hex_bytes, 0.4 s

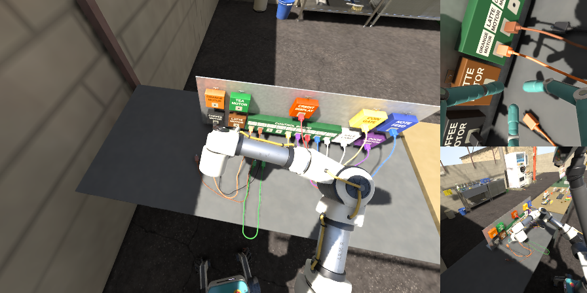R 76 635 373, 33 67 66, -31 74 -59, 30, tips 0 -22 199, 19 10 199, -18 10 200. Base. Camera 735, 0 89 46, 100 0 0

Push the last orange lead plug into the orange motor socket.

7889E09AD7E280A7FBD3F800800800800800800800800800800800800
